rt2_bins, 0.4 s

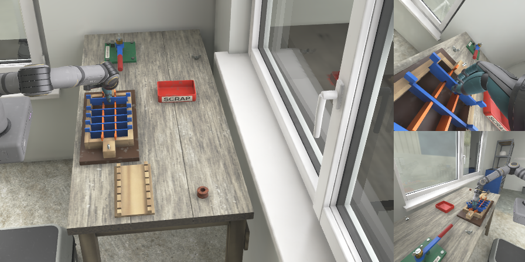R 453 207 63, 0 7 -100, 2 100 7, 0, tips 12 34 105, 20 46 105, 7 46 106. Base. Camera 545 -1471 1151, 11 79 -60, 99 -14 1

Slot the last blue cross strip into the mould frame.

0 128 127 115 128 128 128 255 128 128 128 128 128 128 128 128 128 128 128 128
